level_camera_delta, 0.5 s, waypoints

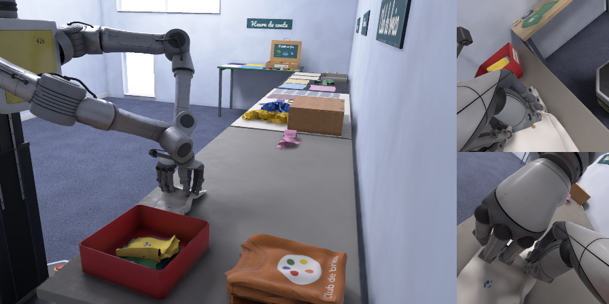R -116 536 1131, 0 100 1, 35 -1 94, 0, tips 17 40 134, 25 53 135, 7 56 136, -12 52 131. L -197 536 1154, 0 100 -1, 35 1 94, 0, tips 17 -41 134, 27 -54 135, 6 -56 136, -12 -52 131. Base. Camera 586, 1 33 94, 100 -3 0

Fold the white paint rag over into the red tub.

R500447500500500500500t504533485i495481491m499489495r500500500 L500448500500500500500t504469485i494516492m500511494r500501500 B500500500
